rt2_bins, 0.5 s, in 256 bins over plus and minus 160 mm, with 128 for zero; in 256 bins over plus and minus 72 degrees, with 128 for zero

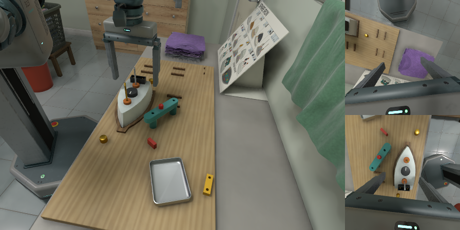R 442 -367 125, 1 -1 -100, -88 48 -1, 120. L 660 -14 263, 0 0 -100, 0 100 0, 128. Base. Camera 394 -882 448, 24 69 -68, 96 -28 6

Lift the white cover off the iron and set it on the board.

0 127 130 127 128 128 130 16 128 128 128 128 128 128 0 128 128 128
